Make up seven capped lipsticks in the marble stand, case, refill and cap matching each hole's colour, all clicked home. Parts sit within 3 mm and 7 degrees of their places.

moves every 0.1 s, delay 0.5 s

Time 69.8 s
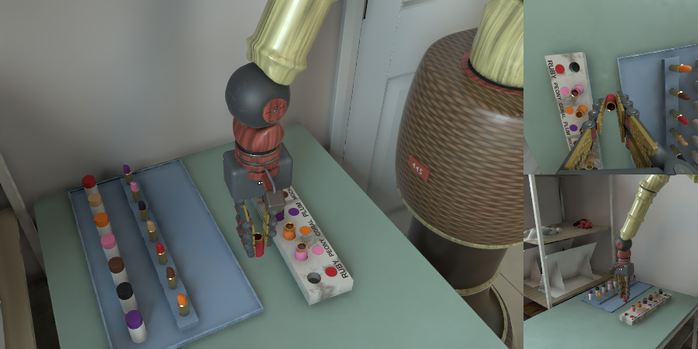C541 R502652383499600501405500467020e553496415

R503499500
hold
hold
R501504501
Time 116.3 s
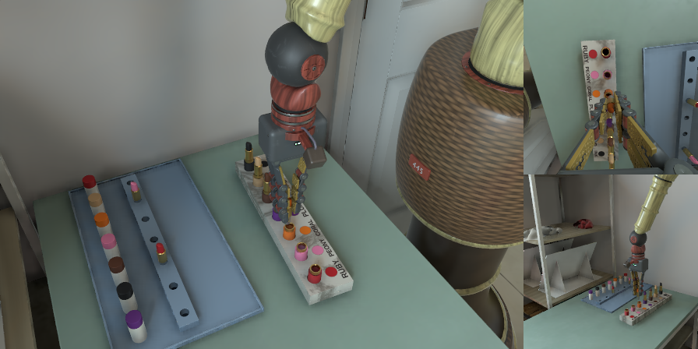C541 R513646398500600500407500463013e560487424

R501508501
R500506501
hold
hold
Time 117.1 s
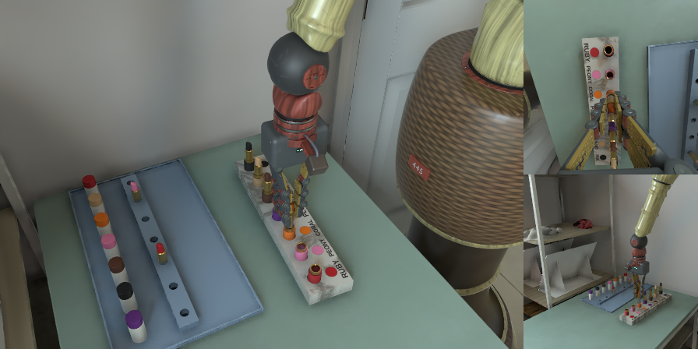C541 R514649398500600501407500463013e558489423

R500511500
R500509500
R501507501
R501509501
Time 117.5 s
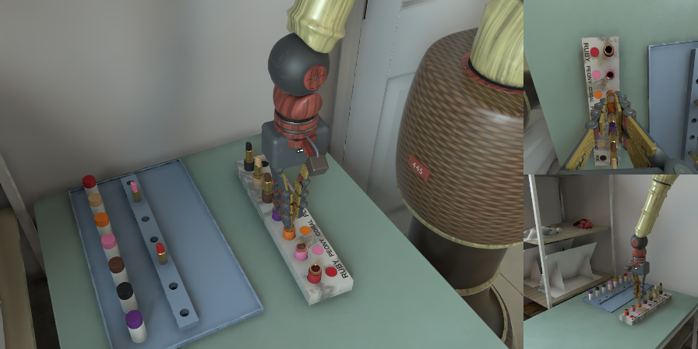C541 R514649398500600500407500463013e559489423

R501510501
hold
hold
R501509501
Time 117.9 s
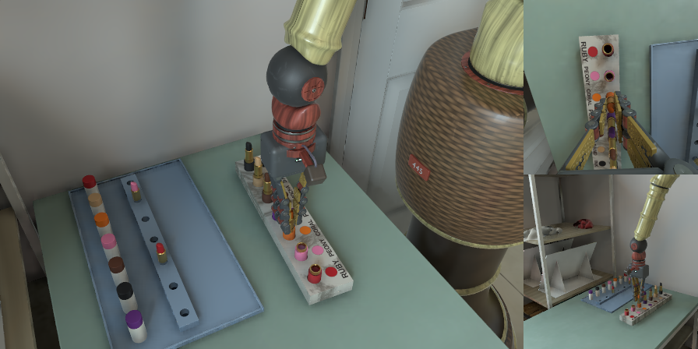C541 R513653397500600501407501463013e556492422

R501508501499501500514
R501504502
R502500502
R502498502
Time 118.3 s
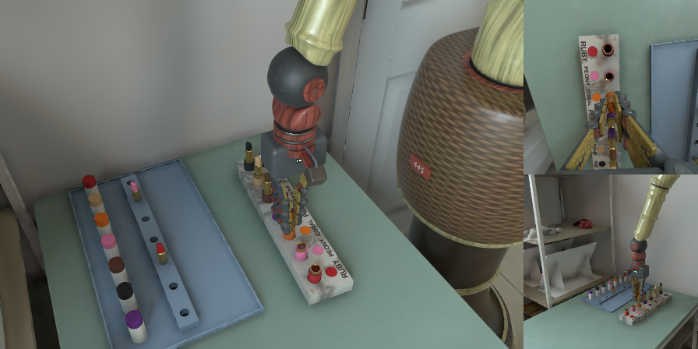C541 R513654397500600501407500462013e556493421

hold
R502496502
hold
hold
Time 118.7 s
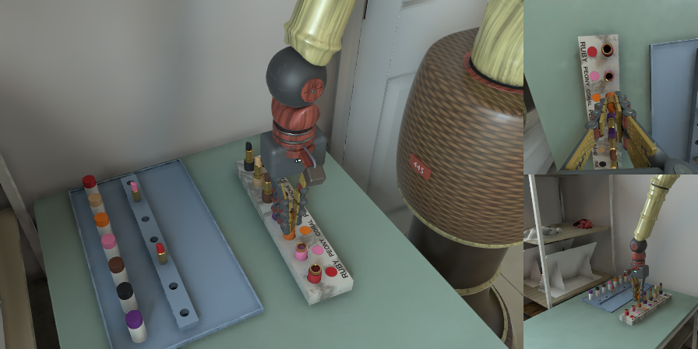C541 R513654397501600501407501463015e555493421

hold
R500487501
R500475501
R500465501
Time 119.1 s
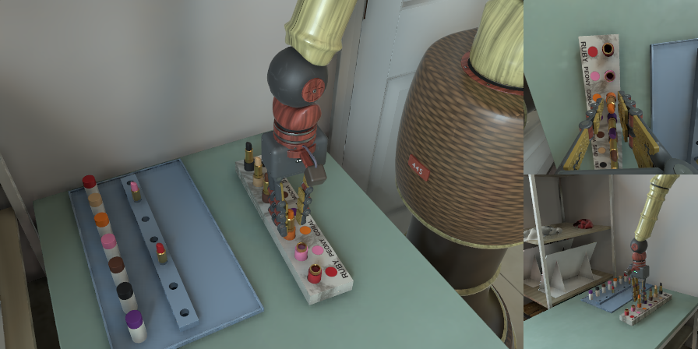C541 R514654398500600500407500463027e556492422

R500465502
R492473504
R482485507
R467494512
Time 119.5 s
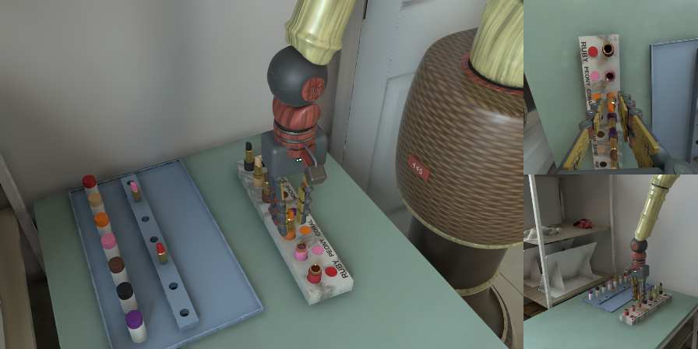C541 R514652397500600500407501463027e557491422

R455498517
R449500520
R448501521
R447501520
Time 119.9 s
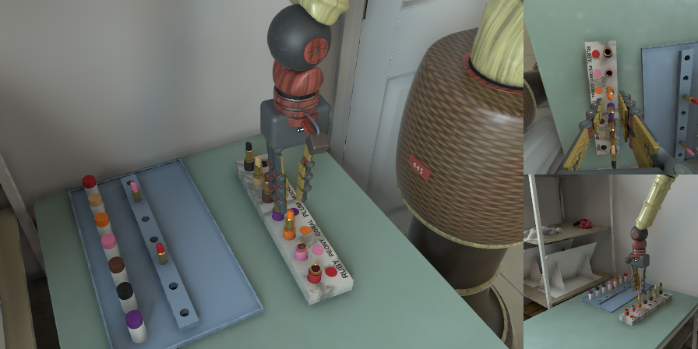C541 R513639398500600500407500463027e564483427

R448503520
R448504520
R448505520
R447506519
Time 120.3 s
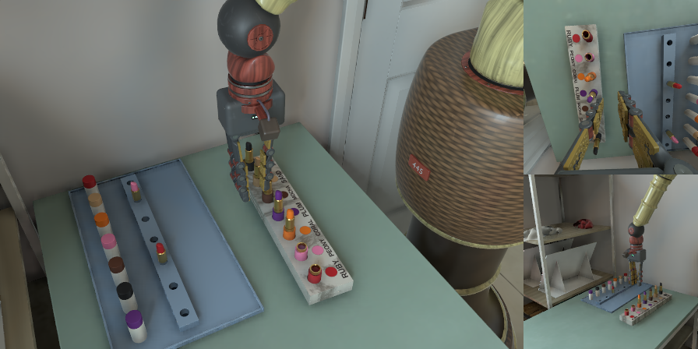C541 R495638404501600500407501463027e555487430

R449508519
R452511518
R458512515
R471513510
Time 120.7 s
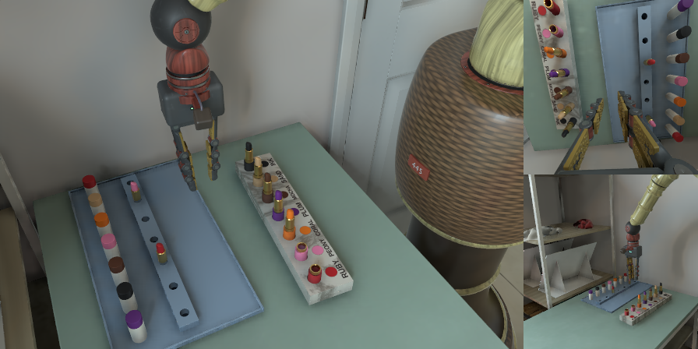C541 R472640412501600500407501463027e542496434

R484511506
R495506502
hold
hold
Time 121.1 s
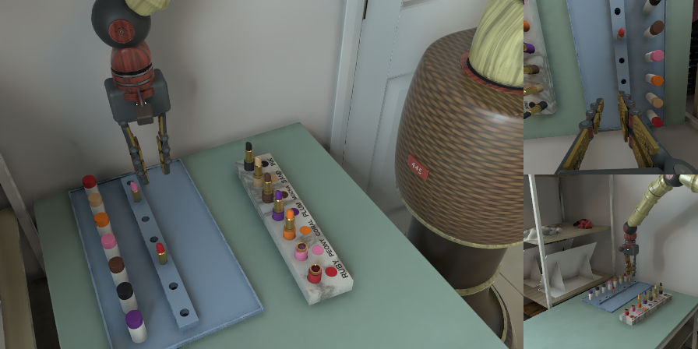C541 R450644419501600500407501463027e530509438

hold
R501499500
hold
hold
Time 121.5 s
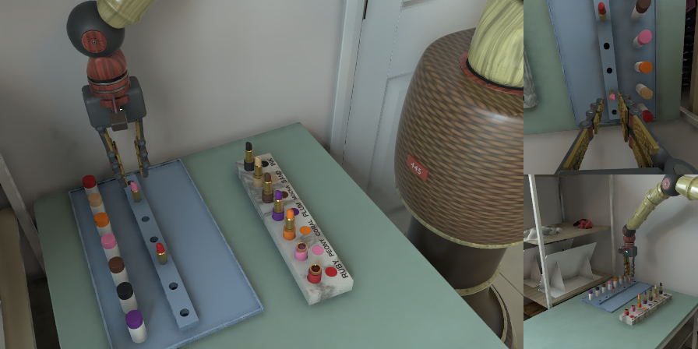C541 R441649423501600500407501463027e524517439

R502498499
hold
hold
R501499500
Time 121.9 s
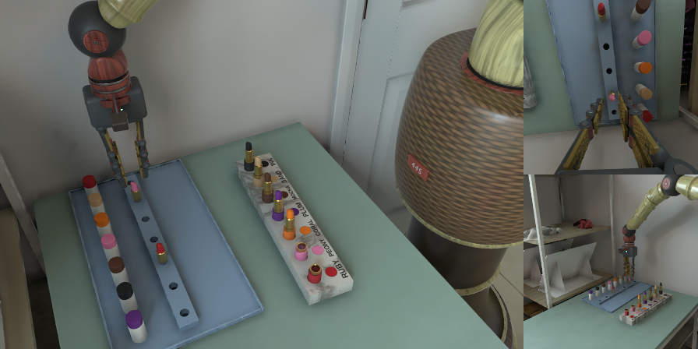C541 R441649423500600500407500463027e524517439

hold
R500502500
R499508499
R500515499
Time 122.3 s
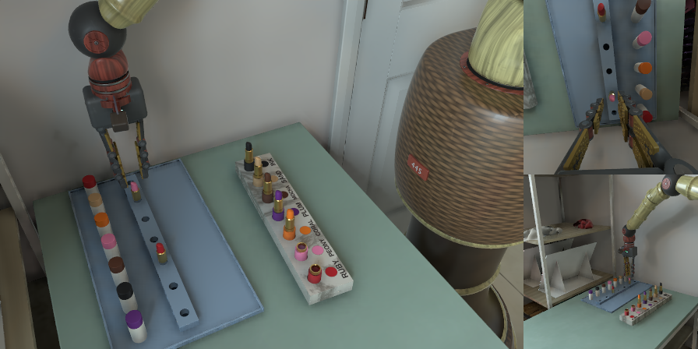C541 R441649422500600500407500463027e524517439

R501520499
R502520500500500500472
R502516500
R501508500
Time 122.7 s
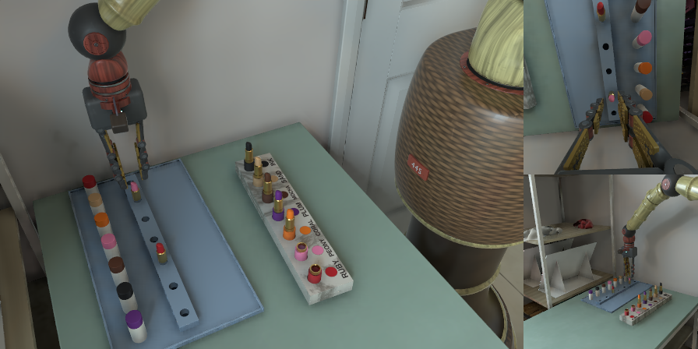C541 R440650422500600500407500463028e524518439

hold
R501498500
hold
hold
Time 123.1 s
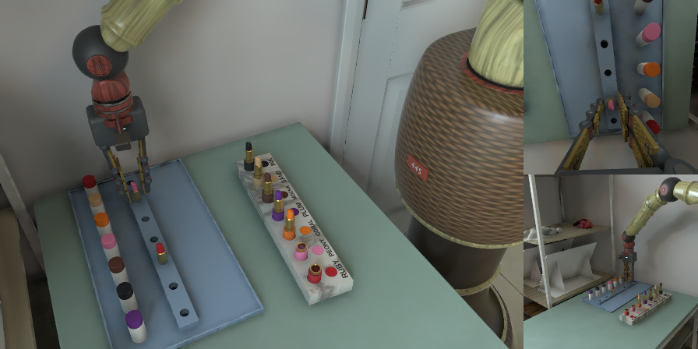C541 R440659422501600500407501463027e521523438

hold
hold
hold
hold
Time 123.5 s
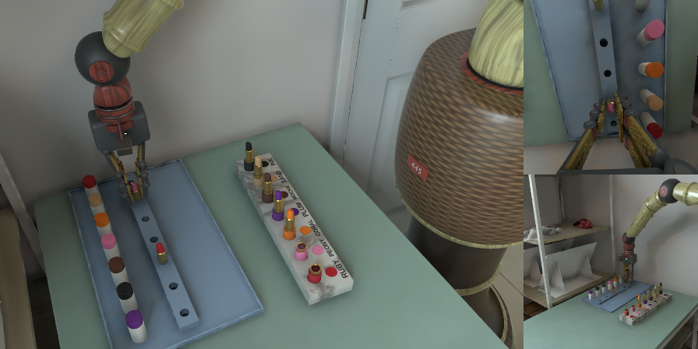C541 R440660422500600500407500463015e521525438

hold
Re495501497
hold
hold
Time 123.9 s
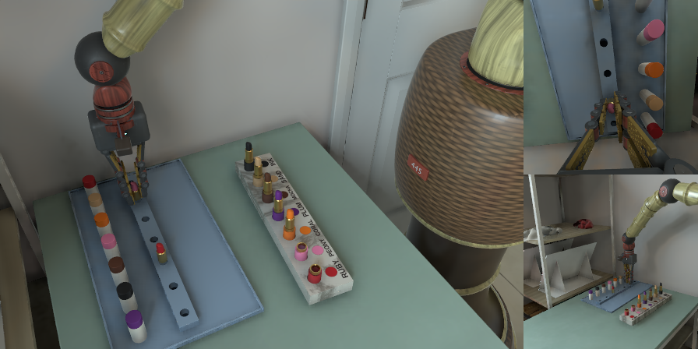C541 R440660422501600500407500463014e521525438

R502498500
hold
R501496500
R501488500
R503478499
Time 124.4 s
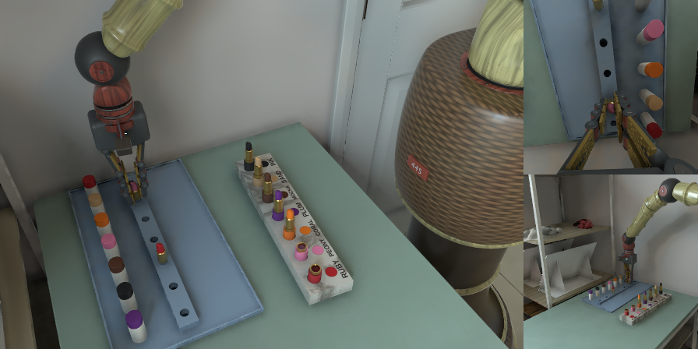C541 R440660422500600500407500463013e520524438

R514471494
R526469489
R537473483
R544478479
R548484477
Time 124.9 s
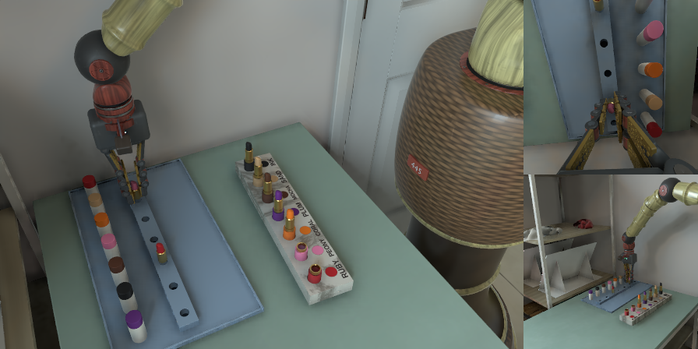C541 R440659422500600500407500463013e521523438

R548488477
R548490478
R549491478
R549493478
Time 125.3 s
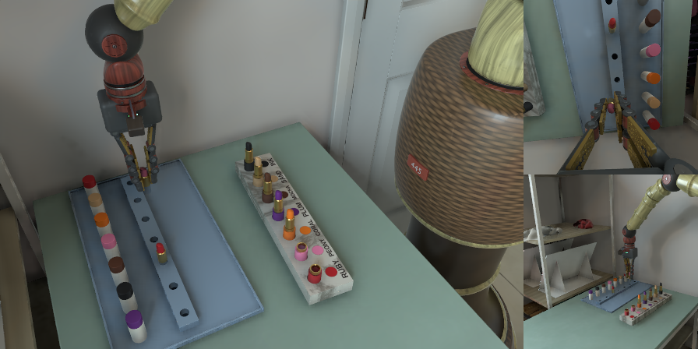C541 R450647418500600500407500463013e529510437

R549495478
R549496478
R549497478
R548500478
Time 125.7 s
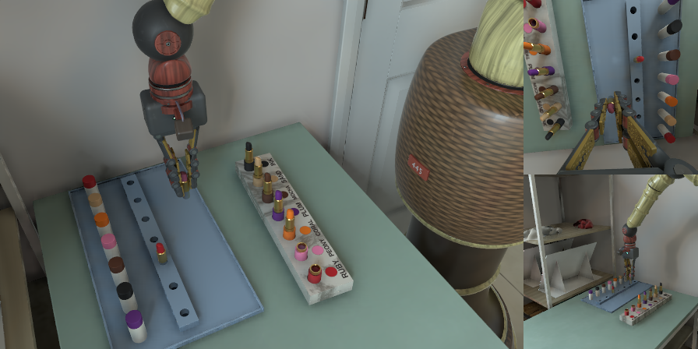C541 R470642408500600500407500463013e540498432

R548502478
R544504480
R538507484
R526509489
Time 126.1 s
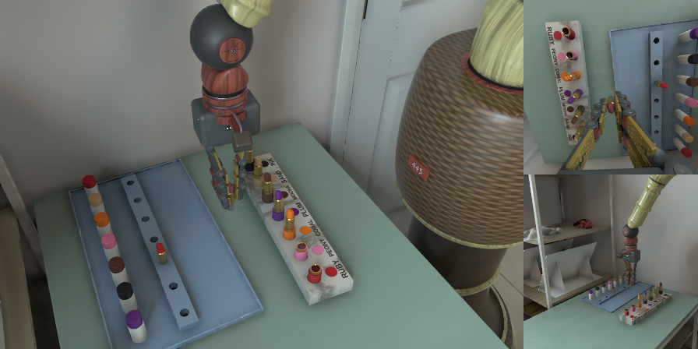C541 R491640399500600500407500463013e552490427

R515510494
R506506498500500500500
R502501501
hold
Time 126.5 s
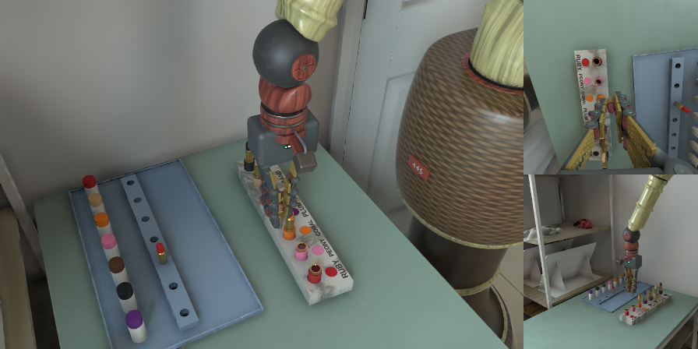C541 R511642389500600501407500463013e561486421

hold
hold
hold
R500499501
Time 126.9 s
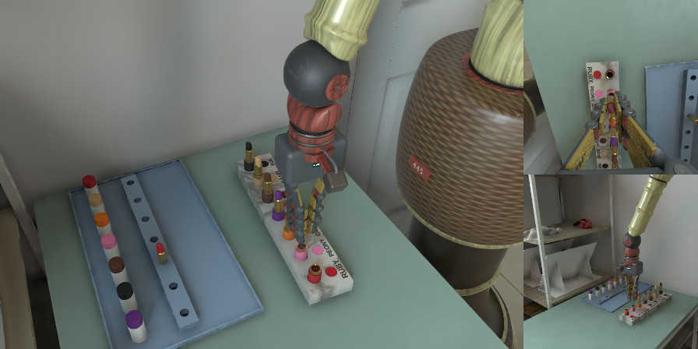C541 R518646386500600501407500463013e563487417

R499499502
hold
hold
R501498501
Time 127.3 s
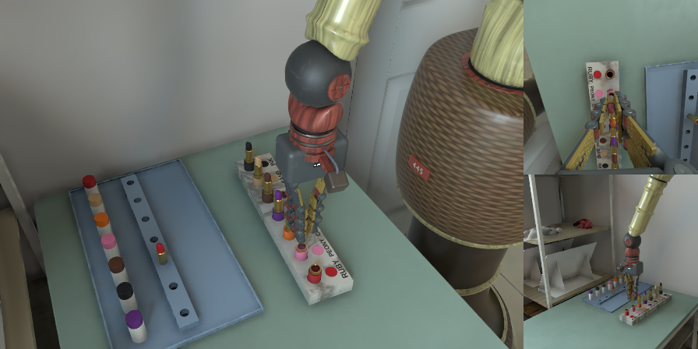C541 R519646386500600501407500463013e563487417

hold
R501501501
R501505501
R501507502
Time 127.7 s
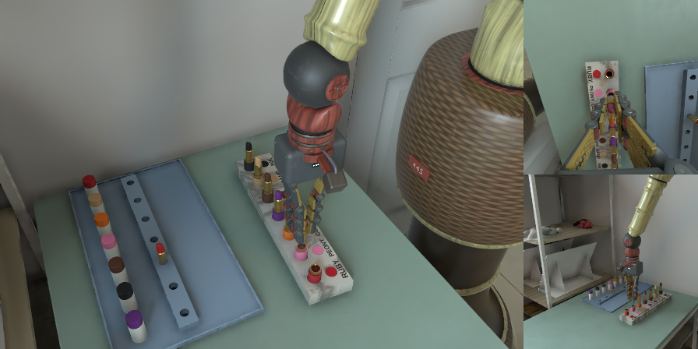C541 R518646386500600501407500463013e563487418

R500507502
R500505501
hold
hold
hold
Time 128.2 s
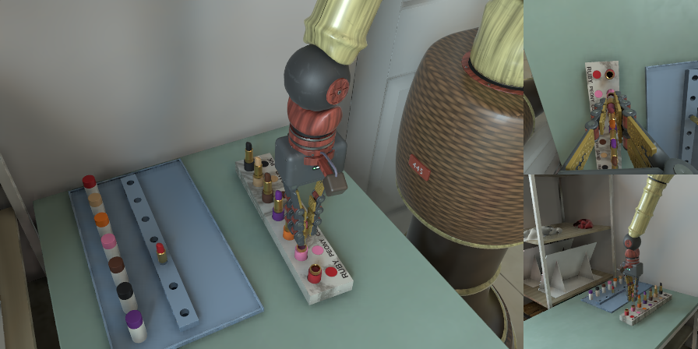C541 R519648386500600501407500463013e562488417

hold
R500504501
R500509500
R500511501
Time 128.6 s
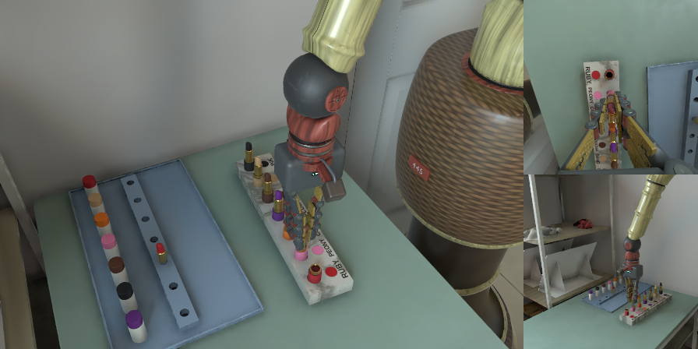C541 R518650386500600501407500463013e561490416

R500509501
R501507501
R501510501
Re488508494
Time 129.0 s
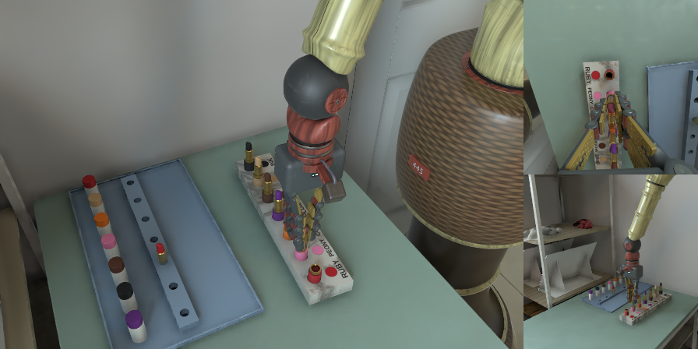C541 R518651386500600501407500463013e561490416

hold
hold
hold
R501504502499500500514
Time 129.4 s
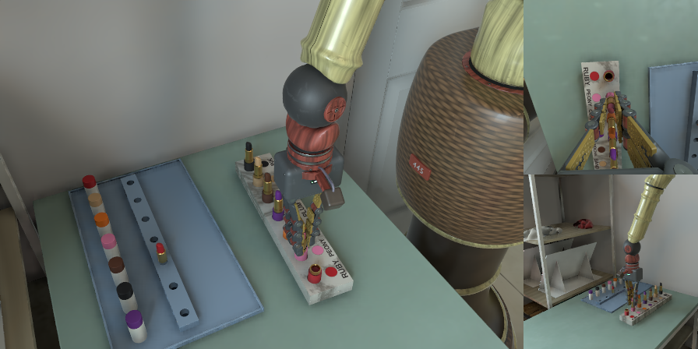C541 R518653386500600501407500463013e559493414

R502500502
R502499502
hold
hold
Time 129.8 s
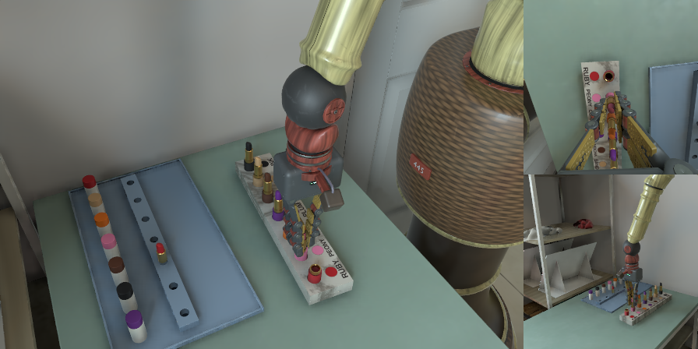C541 R518654386500600501407501463013e558493414

hold
hold
hold
hold
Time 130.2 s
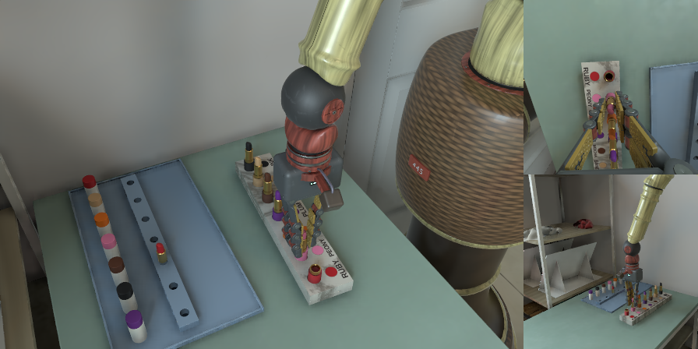C541 R518654386501600501407501463022e558493414

hold
R500488501
R500476501
R500466501
R501465502
R493472501
